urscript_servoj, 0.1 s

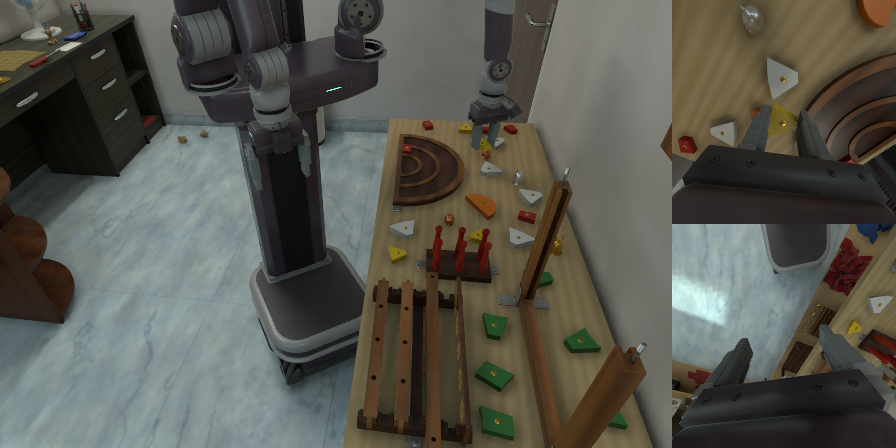R joints -13 12 29 123 0 16 13, 325 -128 232, 0 0 -100, 0 100 0, 94. L joints 63 42 36 93 1 8 108, 219 498 81, 0 1 -100, -16 -99 -1, 38. Torso joints 790. Base. Camera 1078 -322 745, -71 29 -65, 41 91 -4
servoj([-0.2233, 0.2025, 0.5112, 2.1424, -0.0033, 0.2873, 0.2266]) # right
rq_move(0) # right
servoj([1.0968, 0.7412, 0.6324, 1.6151, 0.0099, 0.1444, 1.8771]) # left
rq_move(151) # left
set_torso([0.790])
set_base([0.000, 0.000, 0.0000])

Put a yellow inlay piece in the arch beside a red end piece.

servoj([-0.2232, 0.2018, 0.5114, 2.1431, -0.0019, 0.2863, 0.2250]) # right
servoj([1.1477, 0.6542, 0.7255, 1.7454, 0.0571, 0.0181, 1.9407]) # left
rq_move(164) # left
set_base([0.000, 0.000, -0.0004])
